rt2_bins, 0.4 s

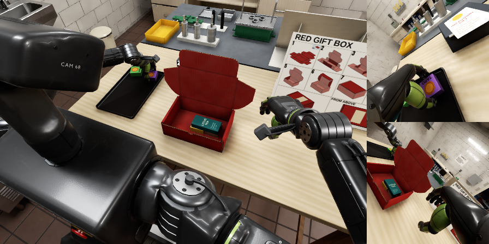R 370 -325 1064, 24 11 -97, 85 47 26, 61, tips 15 9 124, 21 85 125, 4 85 125, -13 85 121, -28 87 109. L 640 260 874, 3 1 -100, -98 -21 -4, 60, tips 15 -15 124, 23 -96 125, 6 -83 125, -10 -41 65, -21 -39 58. Base. Camera -70 -291 1549, 56 30 -77, 42 -91 -5

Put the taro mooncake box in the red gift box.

0 128 128 128 128 128 128 94 128 128 128 128 128 128 128 128 128 128 128 128 128 128 128 128 128 128 128 128 128 151 128 121 126 128 133 127 128 135 127 128 128 127 128 128 126 128 128 128
